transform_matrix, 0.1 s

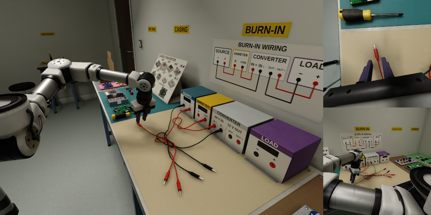R 704 92 49, 3 33 -94, 100 -7 1, 26. Base. Camera 307 -539 466, 58 69 -43, 76 -65 -2
matrix: 0.063 0.998 0.028 0.704 0.940 -0.069 0.334 0.092 0.335 0.005 -0.942 0.049; gripper: 0.026
base: 0.000 0.000 0.000

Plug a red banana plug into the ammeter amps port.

matrix: 0.066 0.997 0.026 0.705 0.940 -0.071 0.333 0.092 0.334 0.003 -0.942 0.047
